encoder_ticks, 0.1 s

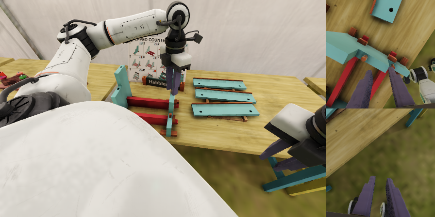R joints 115 18 -100 108 -81 82 93, 415 -23 214, 21 -1 -98, -7 -100 0, 23. L joints 102 71 -88 107 -83 102 29, 414 369 213, 0 1 -100, -14 -99 -1, 34. Torso joints 358. Base. Head 52 46. Camera 121 63 528, 43 55 -72, 78 -62 0
3352,2248,915,3280,1130,2976,3103,23,3214,2856,1043,3267,1109,3207,2376,34,358,0,0,2048,2634,2570

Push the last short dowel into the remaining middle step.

3352,2244,915,3278,1131,2977,3104,23,3214,2858,1043,3268,1108,3205,2375,34,358,1,0,2010,2633,2570
